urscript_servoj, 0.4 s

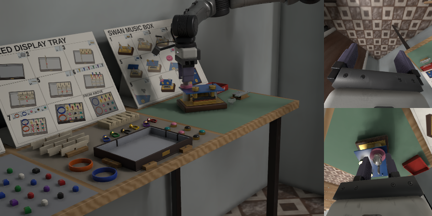R joints 45 81 -52 72 86 -82 58, 425 -691 109, 0 0 -100, -93 -36 0, 38. L joints 88 10 -82 91 88 -97 81, 497 -47 232, 0 0 -100, 0 -100 0, 94. Torso joints 368. Base. Camera 1998 -544 479, -95 -14 -29, -14 99 -3
servoj([0.7893, 1.4059, -0.9040, 1.2518, 1.4963, -1.4332, 1.0174]) # right
rq_move(152) # right
servoj([1.5320, 0.1678, -1.4393, 1.5827, 1.5343, -1.6965, 1.4102]) # left
rq_move(0) # left
set_torso([0.368])
set_base([0.000, 0.000, 0.0000])

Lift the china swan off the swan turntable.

servoj([0.7686, 1.3961, -0.9101, 1.2413, 1.4964, -1.4041, 1.0144]) # right
